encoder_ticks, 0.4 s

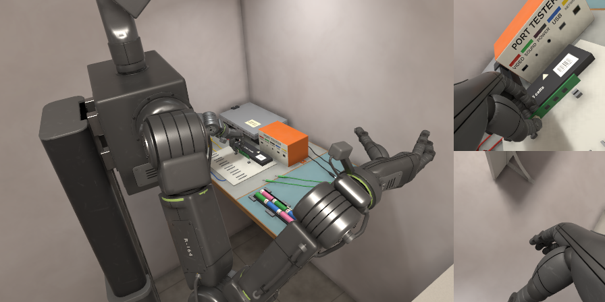R joints -5 20 55 137 82 -65 73, 394 -366 502, 61 78 13, 79 -60 -9, 81, tips 13 -10 103, 18 89 104, 3 90 105, -11 90 102, -24 88 86. L joints -17 45 -4 97 19 -38 28, 423 428 50, 7 10 -99, -99 -14 -9, 3, tips 13 -30 104, 20 -47 105, 6 -46 105, -8 -33 51, -18 -33 46. Torso joints 866. Base. Camera -10 -726 805, 27 81 -52, 92 -38 -12
1994,2274,2675,3602,2979,1305,2876,81,13,-10,103,18,89,104,3,90,105,-11,90,102,-24,88,86,1856,2565,2008,3152,2269,1615,2370,3,13,-30,104,20,-47,105,6,-46,105,-8,-33,51,-18,-33,46,866,0,0,2048

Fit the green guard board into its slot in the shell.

1994,2274,2675,3601,2979,1305,2876,81,13,-10,103,18,89,104,3,90,105,-11,90,102,-24,88,86,1861,2742,1886,3171,2491,1762,2223,0,14,-40,100,19,-42,103,5,-40,102,-8,-34,48,-18,-34,44,866,0,0,2048
